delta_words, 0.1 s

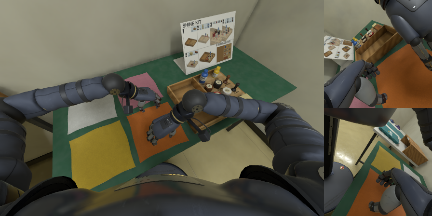R 4 479 152, -2 100 -1, -92 -2 -38, 55, tips 15 12 124, 21 82 125, 4 82 125, -12 83 122, -28 85 109. L -59 479 307, 1 100 1, -92 1 -38, 55, tips 15 -12 124, 21 -82 125, 4 -82 125, -12 -83 122, -28 -84 109. Base. Head -3 57. Camera 558, 0 84 54, 100 0 0

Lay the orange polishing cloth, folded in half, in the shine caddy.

R down 18 open 1t500500500i500500500m500500500r500500500l500500500 L down 18 close 1t500500500i501500500m500500500r500500500l500500500 B500500500 E499499
